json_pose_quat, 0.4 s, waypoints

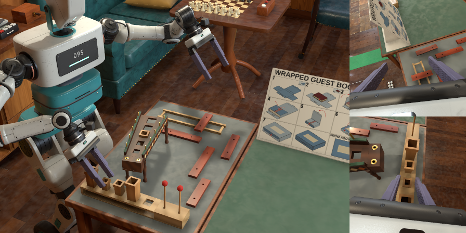R 522 -239 85, 55 14 -82, 25 -97 0, 46. L 534 391 251, 61 5 -79, 9 -100 0, 128. Base. Camera 1513 -1022 1196, -54 63 -57, 76 64 -1
{"right": {"position": [0.522, -0.239, 0.085], "rotation": [0.038, -0.946, -0.119, -0.298], "gripper": 0.046}, "left": {"position": [0.534, 0.391, 0.251], "rotation": [0.014, -0.945, -0.041, -0.325], "gripper": 0.128}, "base": [0.000, 0.000, 0.000]}

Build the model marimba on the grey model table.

{"right": {"position": [0.522, -0.239, 0.084], "gripper": 0.019}}
